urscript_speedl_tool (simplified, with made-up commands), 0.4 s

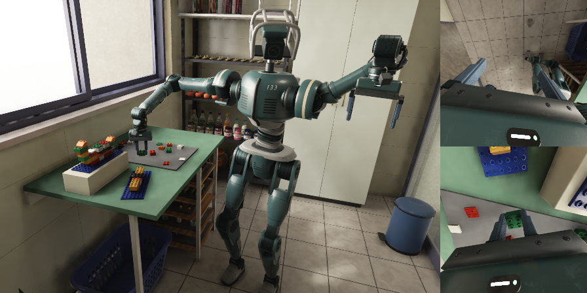R -385 600 1372, 0 100 1, -98 1 -19, 30. L 461 229 827, 0 100 0, -83 0 56, 110. Base. Camera 679, 1 37 93, 100 -4 0

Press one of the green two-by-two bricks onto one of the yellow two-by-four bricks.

right: speedl(in_tool([0.225, 0.006, -0.010, 0.01, 0.00, 0.20]), a=5)
right: rq_move(209)
left: speedl(in_tool([0.000, 0.000, 0.000, 0.00, 0.00, 0.00]), a=5)
left: rq_move(0)
set_base([0.000, 0.000, 0.000])
